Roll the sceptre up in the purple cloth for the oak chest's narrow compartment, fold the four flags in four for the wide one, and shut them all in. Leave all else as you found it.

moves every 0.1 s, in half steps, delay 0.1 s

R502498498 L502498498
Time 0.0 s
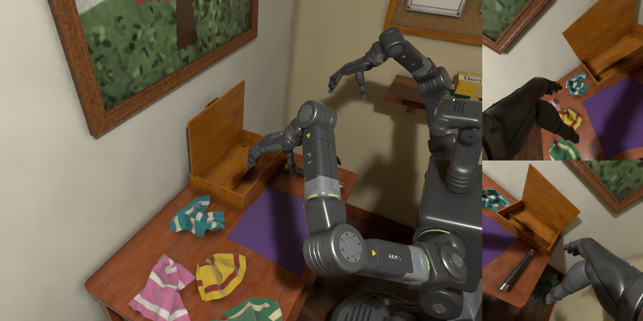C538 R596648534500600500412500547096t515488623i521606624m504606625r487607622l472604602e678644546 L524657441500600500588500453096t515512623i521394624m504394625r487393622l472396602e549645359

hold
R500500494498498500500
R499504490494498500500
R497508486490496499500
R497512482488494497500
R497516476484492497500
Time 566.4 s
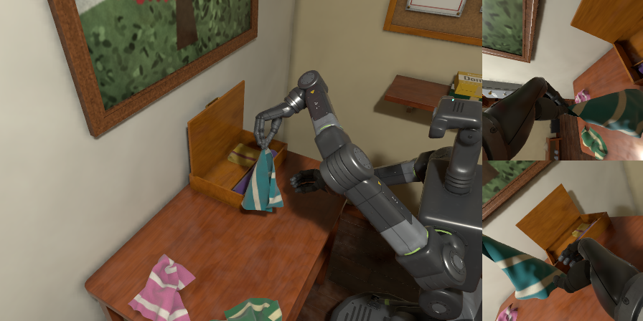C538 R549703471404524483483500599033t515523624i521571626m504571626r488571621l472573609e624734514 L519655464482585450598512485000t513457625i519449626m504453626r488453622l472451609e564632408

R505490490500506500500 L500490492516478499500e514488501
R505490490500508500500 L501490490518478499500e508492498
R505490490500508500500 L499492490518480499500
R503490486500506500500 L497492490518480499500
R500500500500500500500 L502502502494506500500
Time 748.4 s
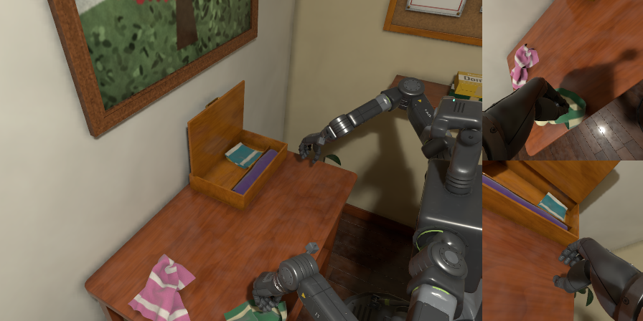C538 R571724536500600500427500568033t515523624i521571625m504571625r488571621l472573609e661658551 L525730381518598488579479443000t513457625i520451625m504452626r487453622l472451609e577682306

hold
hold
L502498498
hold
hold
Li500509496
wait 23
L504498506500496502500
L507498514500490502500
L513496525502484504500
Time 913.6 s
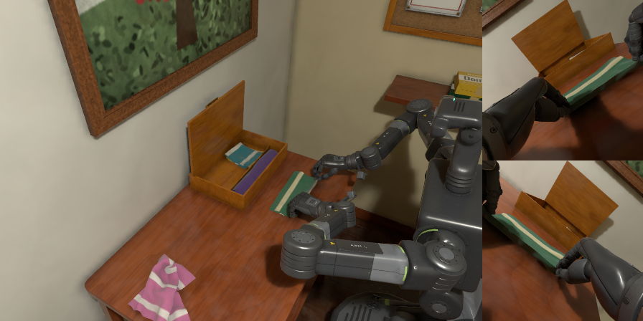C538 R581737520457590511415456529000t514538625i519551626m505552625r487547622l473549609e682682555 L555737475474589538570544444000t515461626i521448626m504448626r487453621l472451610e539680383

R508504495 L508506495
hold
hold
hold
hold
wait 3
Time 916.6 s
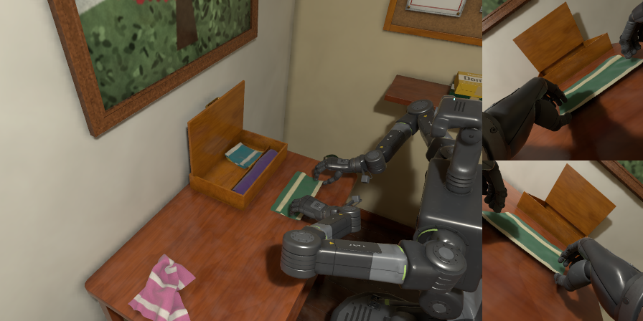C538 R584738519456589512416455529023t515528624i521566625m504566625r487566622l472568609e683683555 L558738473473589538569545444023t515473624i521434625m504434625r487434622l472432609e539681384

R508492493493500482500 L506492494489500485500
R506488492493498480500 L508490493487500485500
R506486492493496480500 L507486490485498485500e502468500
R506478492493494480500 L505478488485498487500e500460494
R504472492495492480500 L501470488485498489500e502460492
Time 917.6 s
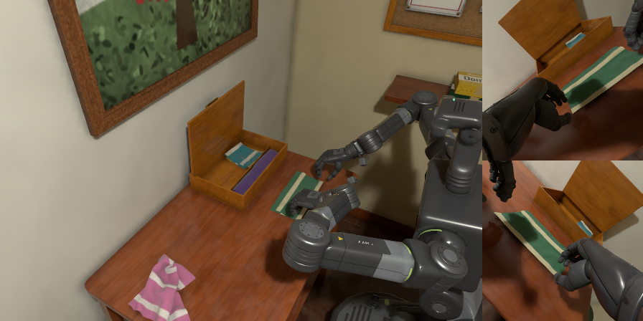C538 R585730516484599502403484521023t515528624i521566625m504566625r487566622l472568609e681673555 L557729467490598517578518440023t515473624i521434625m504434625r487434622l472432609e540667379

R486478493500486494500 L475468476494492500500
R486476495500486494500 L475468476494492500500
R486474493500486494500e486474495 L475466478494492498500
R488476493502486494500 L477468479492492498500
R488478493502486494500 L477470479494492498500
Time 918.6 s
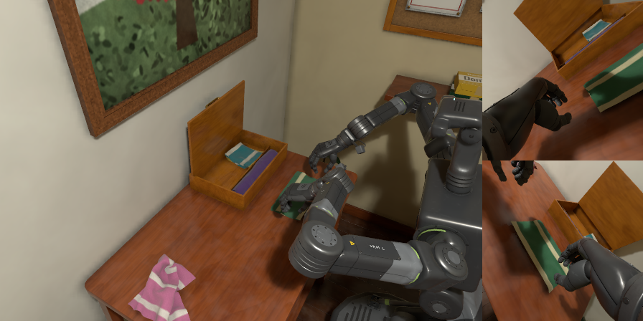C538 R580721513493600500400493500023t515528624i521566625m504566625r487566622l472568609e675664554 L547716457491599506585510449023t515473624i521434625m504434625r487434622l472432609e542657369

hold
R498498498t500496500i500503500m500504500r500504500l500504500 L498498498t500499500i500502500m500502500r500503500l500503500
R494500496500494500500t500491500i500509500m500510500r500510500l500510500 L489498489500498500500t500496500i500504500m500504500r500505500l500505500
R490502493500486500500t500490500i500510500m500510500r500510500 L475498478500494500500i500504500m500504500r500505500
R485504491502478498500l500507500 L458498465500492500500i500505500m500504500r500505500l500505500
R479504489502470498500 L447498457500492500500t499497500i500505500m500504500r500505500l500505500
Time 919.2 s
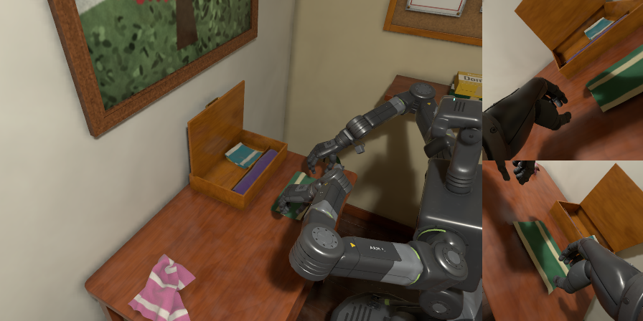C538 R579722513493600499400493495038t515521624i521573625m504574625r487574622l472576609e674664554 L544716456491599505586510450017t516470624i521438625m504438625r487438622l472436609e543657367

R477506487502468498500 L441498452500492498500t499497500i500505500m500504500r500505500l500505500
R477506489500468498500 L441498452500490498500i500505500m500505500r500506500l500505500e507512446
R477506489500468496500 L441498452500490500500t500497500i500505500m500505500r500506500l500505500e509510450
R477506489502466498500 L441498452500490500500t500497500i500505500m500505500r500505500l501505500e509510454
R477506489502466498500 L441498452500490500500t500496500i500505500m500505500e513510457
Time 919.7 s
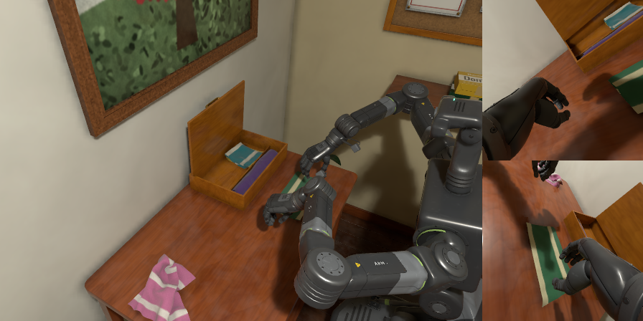C538 R572724511496600499405496468044t515518624i521576625m504576625r487576622l472579609e666664554 L529716444492600504590509457007t515466624i521445626m504444625r487446622l472443609e544661353

R477506489500468498500 L443498454500490500500t500496500m500504500e512506463
R479506489500468498500 L443498454500490500500t500496501l500501500e510510465
R479508491502468498500 L443496454500490500500t500496501
R479510489502468498500 L443496454500492500500t500495500
R481514489500466498500 L441498452498492500500t501495499i500503499m500501500
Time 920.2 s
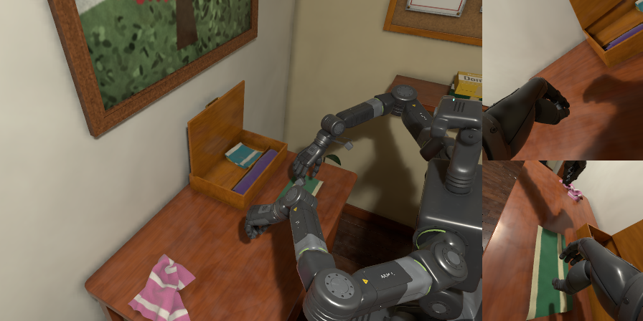C538 R566726508499600500419499441044t515518624i521576625m504576625r487577622l472579609e656666553 L513716432492600504593509465000t515461625i521449626m504449625r487449622l473447609e548664342

R481522489500466498500 L441498454498490500500t501491497i499505498m500502499
R479530487500468500500 L443498454500490500500t501492497
R479534485500468500500e453524487 L443498454500490500500t500497499i500503499m500501500e505504484
R483534487500468500500 L445498455500490500500i500503499e509500489
R489530491502474502500 L456496465500492500500t501497499
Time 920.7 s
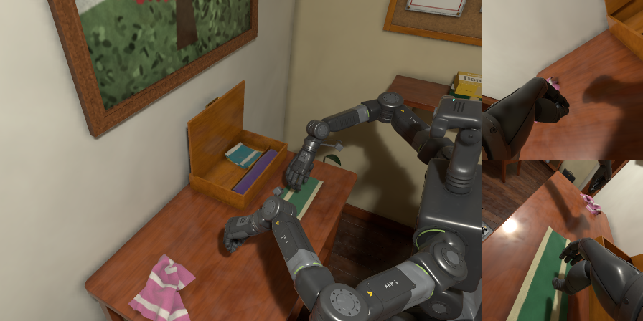C538 R560733504500600499441500419044t515518624i521576625m504576625r487577622l472579609e644673550 L497716420493600502596507473000t515458624i521449626m504450625r487449622l473447609e550667336

R492522494500482502500 L470498474500494500500t501497499
R496510496500490500500 L485496487
L496496496
hold
hold
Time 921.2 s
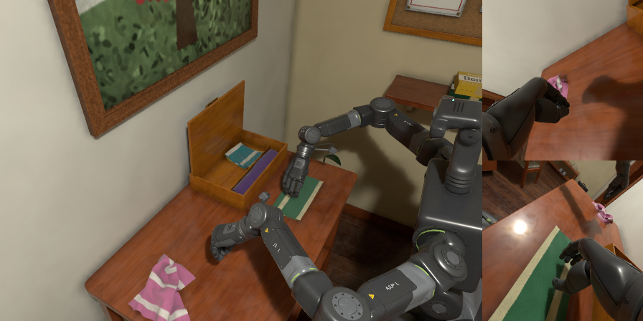C538 R558738503500600500453500412044t515518624i521576625m504576625r487577622l472579609e639677548 L490716414493600502597507477000t515459625i521449626m504450625r487449622l473447609e551667335

hold
hold
R504498502 L504498502
R504498504
L504496502
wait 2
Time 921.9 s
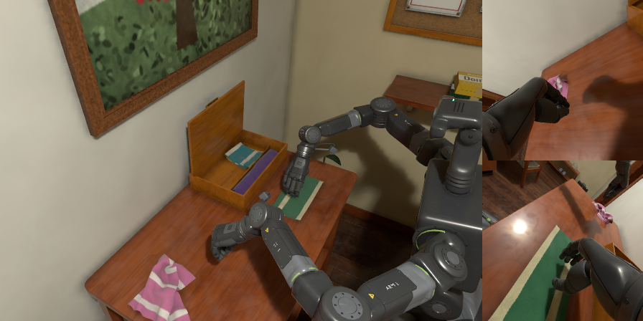C538 R558738503500600500453500412044t515518624i521576625m504576625r487577622l472579609e639677549 L490716414493600502597507478000t515459625i521449626m504450625r487449622l473447609e551667335

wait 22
R502500500
R502504500
R502510500
R502514498
R502514498
R502512498500502502500
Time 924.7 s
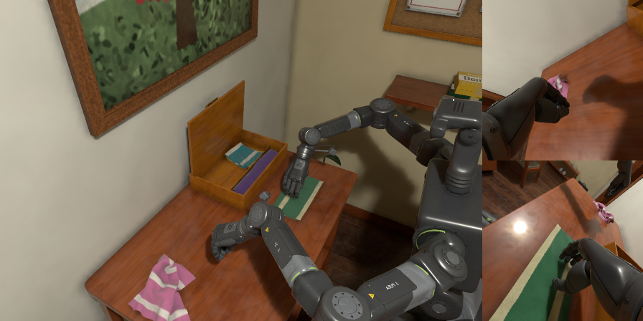C538 R558740503500600500453500412044t515518624i521576625m504576625r487577622l472579609e639678549 L490716414493600502597507478000t515459625i521449626m504450625r487449622l473447609e551667335

R502510500
R504508500
hold
hold
R502506500500500498500t501500501
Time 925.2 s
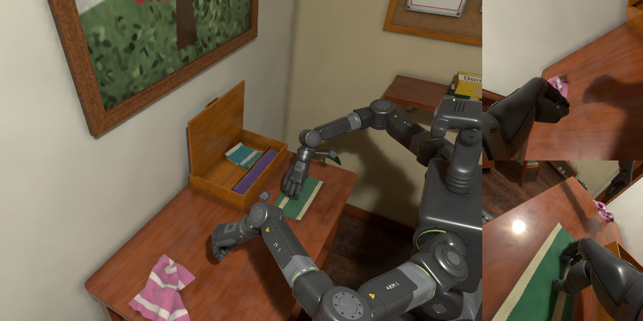C538 R558742503499600500452500412044t514517624i521576625m504576625r487577622l472579609e639679549 L490716414493600502597507478000t515459625i521449626m504450625r487449622l473447609e551667335

Rt501505500i500496500m500496500r500494500l501494500
hold
Rt500505500i500496500m500496500r500494500l500494500
Rt500504500i500496500m500496500r500494500l500495500
Rt500504500i500496500m500496500r500494500l500495500
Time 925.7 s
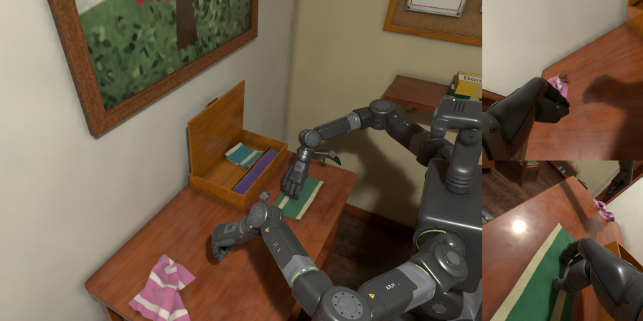C538 R558742503500600500452500412038t515520624i521573625m504572625r487571622l473573609e639679549 L490716414493600502597507478000t515459625i521449626m504450625r487449622l473447609e550667335

Ri500496500m500496500r500494500l500495500
Rt500505500i500496500m500496500r500494500l500495500
Rt500505500i500496500m500496500r500494500l500495500
Rt500505500i500496500m500496500r500494500l500495500
Rt500506500i500496500m500496500r500494500l500495500
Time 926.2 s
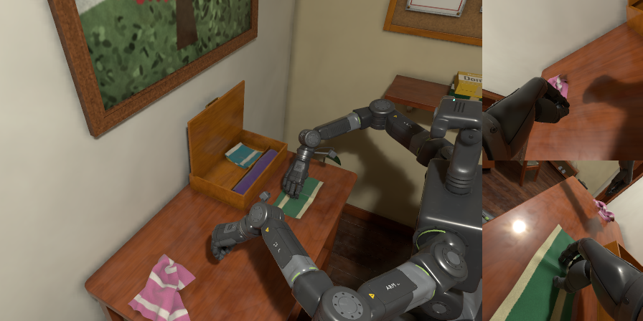C538 R558742503500600500452500412031t515522624i521568625m504567625r487562622l472565609e639679549 L490716414493600502597507478000t515459625i521449626m504450625r487449622l473447609e550667335

Rt500506500i500496500m500496500r500494500l500495500
Rt500507500i500496500m500496500r500494499l500495500
Rt500507499i500496500m500496500r500494499l500495500
Rt500508499i500496500m500496500r501494500l500495500
Ri500496500m500496500r501495500l500495500
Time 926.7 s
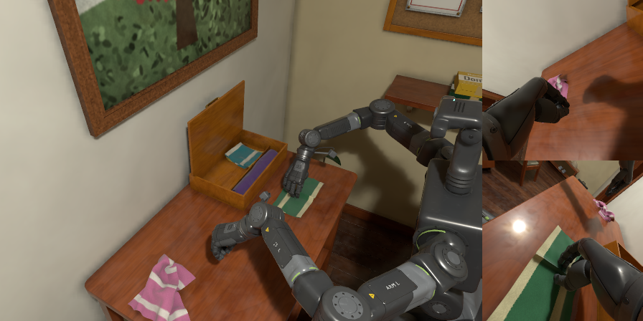C538 R558742503500600500452500412020t515527625i521563625m504561625r487553621l472558609e639679549 L490716414493600502597507478000t515459625i521449626m504450625r487449622l473447609e550667335

Rt500505500i500496500m500496500r500496500l500495500
Rt500504500i500496500m500495500l500495500
Rt500505500i500496500m500495500l501496500
Rt500506500i500495500m500495500
Rt501506500i500495500m500495500
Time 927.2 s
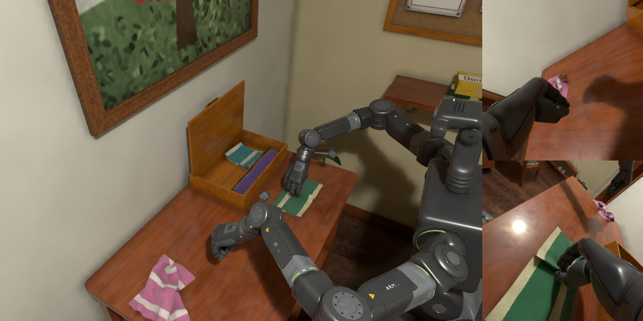C538 R558742503500600500452500412008t514533624i521557625m504555625r487547622l472550609e639679549 L490716414493600502597507478000t515459625i521449626m504450625r487449622l473447609e550667335

Rt501502500i500495500m500499500
Ri500494499
Ri500493499
Rt500505499i500495499m500498499
Rt501513496i499494497m500496498
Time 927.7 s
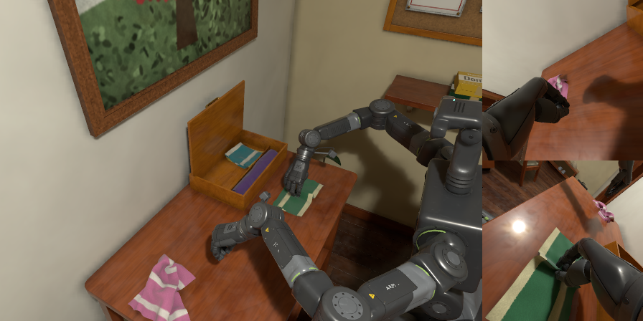C538 R558742503500600500452500412005t515533625i521553626m504554626r487547621l473549609e639679549 L490716414493600502597507478000t515459625i521449626m504450625r487449622l473447609e550667335

Rt502522493i499490496m500494497
Rt503527490i499488494m501493497
Rt503524491
hold
hold
hold
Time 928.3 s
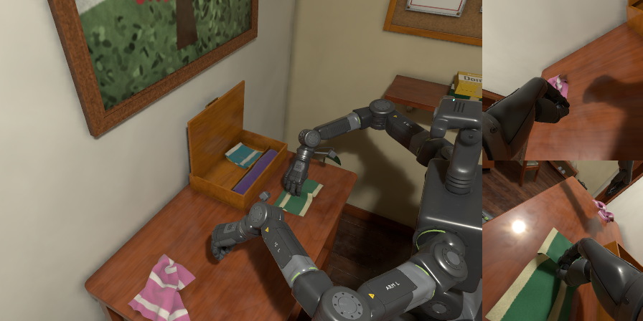C538 R558742503500600500452500412000t515538625i522552626m505552625r487548622l473549609e639679549 L490716414493600502597507478000t515459625i521449626m504450625r487449622l473447609e550667335

hold
R506508500
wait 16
R506502500
R506494500
R506482500
R504472500e502484500
R502466500e498480498
R502466500
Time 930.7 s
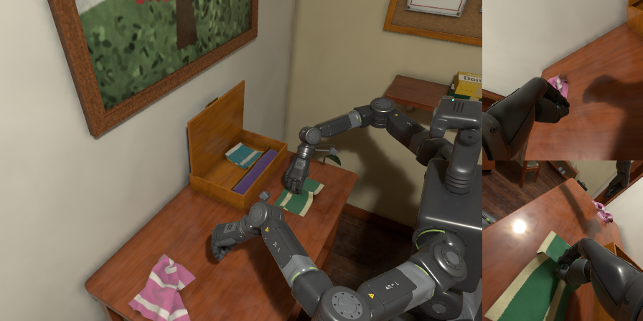C538 R558738503500600500452500412000t515538624i522552626m505552625r487548622l473549609e640677549 L490716414493600502597507478000t515459625i521449626m504450625r487449622l473447609e551667335

R500466498
R502468498
R502468500
R502468500
R502468500
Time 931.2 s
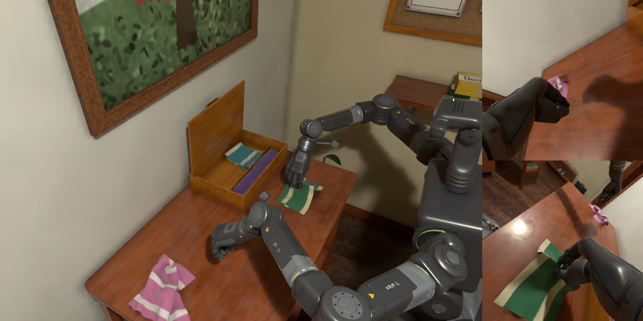C538 R558730503500600500452500412000t515538624i522552626m505552625r487548622l473549609e640673549 L490716414493600502597507478000t515459625i521449626m504450625r487449622l473447609e551667335

R502468500
R502468502e502482498
R502468500
R502472500
R502480500
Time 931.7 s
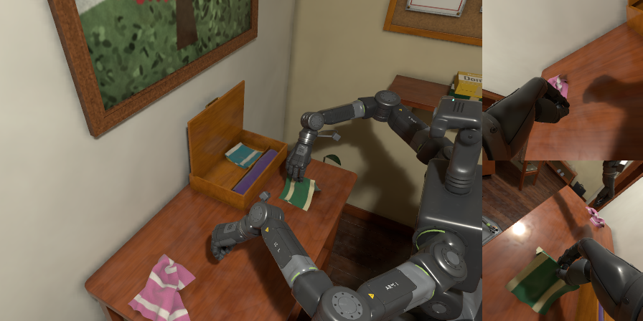C538 R558722503500600500452500412000t515538624i522552626m505552625r487548622l473549609e641669548 L490716414493600502597507478000t515459625i521449626m504450625r487449622l473447609e551667335

R502490500
hold
hold
L502498500
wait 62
R502486500500502500500
R502474500500504500500
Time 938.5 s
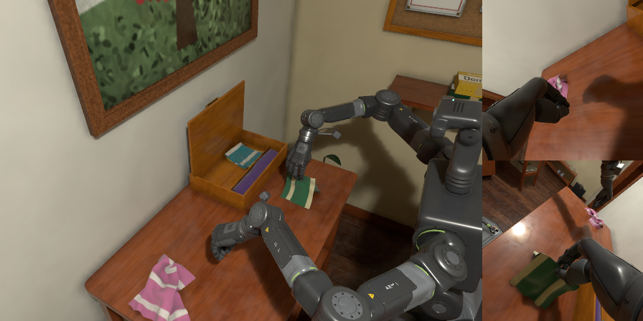C538 R558720503500600500452500412000t515538624i522552626m505552625r487548622l473549609e641669548 L490716414493600502597507478000t515459625i521449626m504450625r487449622l473447609e551667335

R502460500500506500500
R504452500500508500500
R502446500500508500500e506474496
R500448500500510500500e504470494
R496458502500514500500
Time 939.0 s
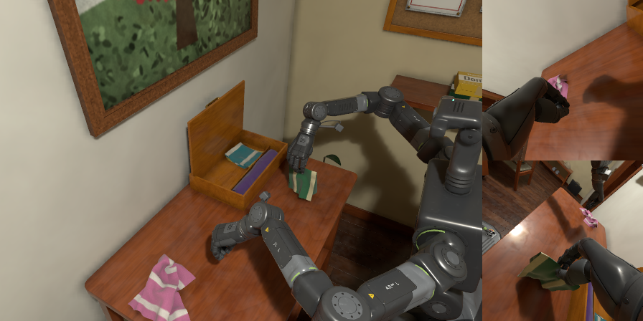C538 R558710503500600500447500415000t515538624i522552626m505552625r487548622l473549609e642664548 L490716414493600502597507478000t515459625i521449626m504450625r487449622l473447609e551667335

R492470502500520500500
R490480503500526502500
R492486502500528502500
R494488502500530500500
R492490504500530500500
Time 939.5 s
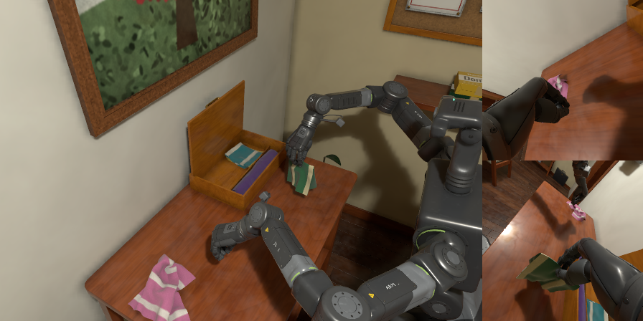C538 R556703503500600500432500427000t515538624i522552626m505552625r487548622l473549609e644659547 L490716414493600502597507478000t515459625i521449626m504450625r487449622l473447609e551667335

R490490503500530500500e504474492
R490492503500532500500
R490492503500530502500
R488492503502530502500
R488492503502530500500
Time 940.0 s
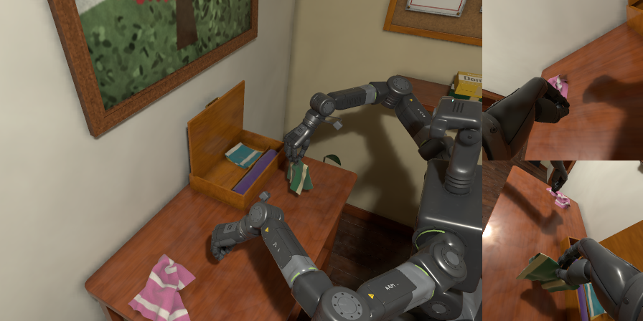C538 R552701504500600499414500449000t515538624i522552626m505552625r487548622l473549609e645653546 L490716414493600502597507478000t515459625i521449626m504450625r487449622l473447609e550667335

R490492503500530500500
R490492503500530500500
R488492501500530500500e493468482
R488494501500530500500
R488494501500530502500
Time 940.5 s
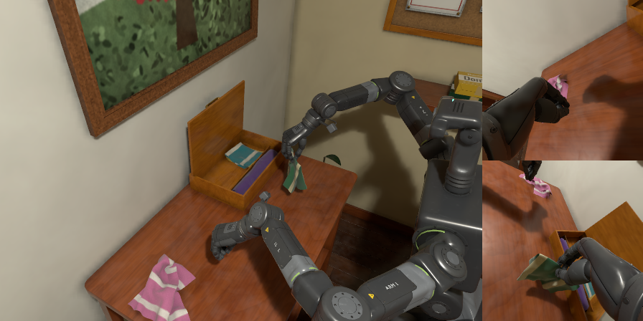C538 R549700505500600500403500474000t515538624i522552626m505552625r487548622l473549609e644646542 L490716414493600502597507478000t515459625i521449626m504450625r487449622l473447609e551667335

R486496503502532500500
R482494503502532500500
R478496501500530500500
R478498499500530500500
R478498499500530500500
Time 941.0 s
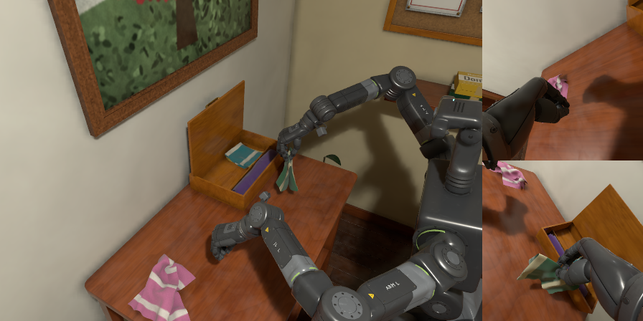C538 R544699505500600500400500502000t515538624i522552626m505552625r487548622l473549609e640640536 L490716414493600502597507478000t515459625i521449626m504450625r487449622l473447609e551667335

R478498499500530502500e472478466
R478500501500530502500e472478464
R480498499502530500500
R484498499502524500500
R488498499500518500500
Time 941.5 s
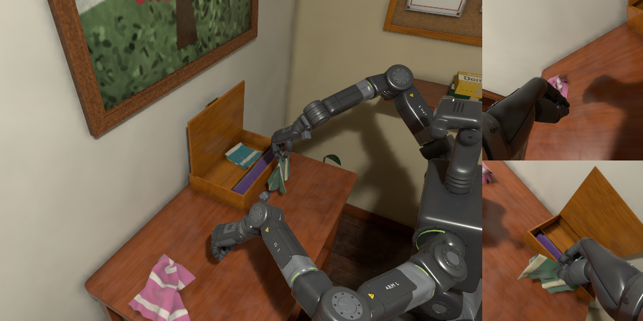C538 R537699505500600500404500529000t515538624i522552626m505552625r487548622l473549609e633635528 L490716414493600502597507478000t515459625i521449626m504450625r487449622l473447609e550667335

R496500502500510500500
hold
hold
hold
hold
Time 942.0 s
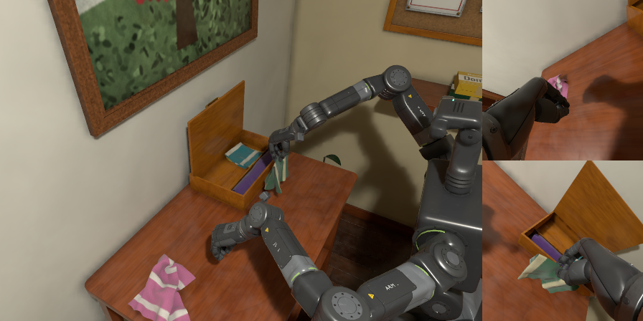C538 R535700505500600500407500538000t515538624i522552626m505552625r487548622l473549609e630634525 L490716414493600502597507478000t515459625i521449626m504450625r487449622l473447609e551667335

hold
hold
hold
hold
R494498504
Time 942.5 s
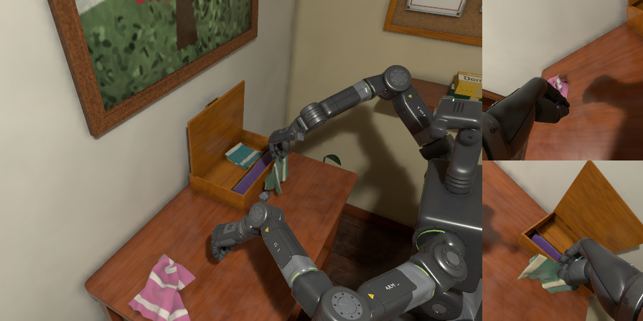C538 R535700505500600501407500537000t515538624i522552626m505552625r487548622l473549609e630634525 L490716414493600502597507478000t515459625i521449626m504450625r487449622l473447609e551667335

R483500509500500502500
R469504512
R461508516500500502500
R459510518
R461510520502500504500
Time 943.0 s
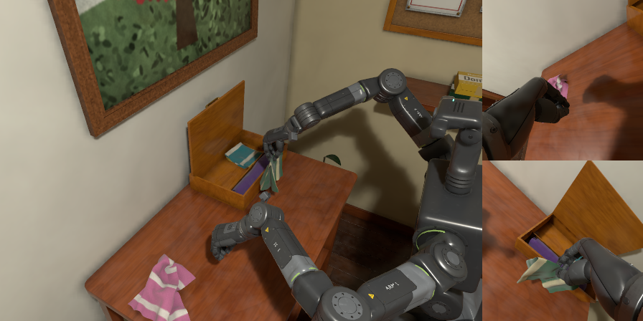C538 R529701507499600500407499537000t515538625i522553626m505552625r487548622l473549609e626637524 L490716414493600502597507478000t515459625i521449626m504450625r487449622l473447609e551667335

R463512522e471520488
R463514522502500506500
R462516524502500506500
R464520524502500506500
R464518524502500506500
